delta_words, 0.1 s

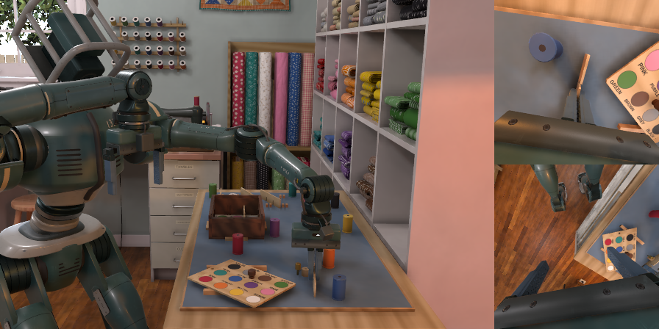R -233 293 1103, 0 100 0, 66 0 75, 110. L 166 526 1169, 0 100 -1, -100 0 9, 3. Base. Camera 560, 0 22 98, 100 -1 0

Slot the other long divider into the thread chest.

L right 1 up 14 close 3 B500500500
